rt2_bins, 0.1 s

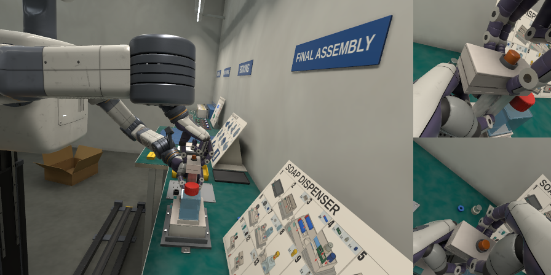R 474 24 210, 0 -1 -100, 100 1 0, 36, tips 15 21 124, 24 72 125, 7 72 125, -10 43 56, -22 41 51. L 472 5 122, 1 -90 -44, -100 -1 -1, 10, tips 16 -30 124, 15 -66 125, 6 -44 66, -10 -40 59, -21 -40 53. Base. Camera 441 -680 447, 9 97 -22, 99 -6 12

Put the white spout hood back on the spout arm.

0 128 128 125 128 128 128 200 129 130 126 127 126 127 128 127 127 128 128 128 128 128 128 127 128 126 128 128 128 255 128 128 128 128 128 128 128 128 128 128 128 128 128 128 128 128 128 128
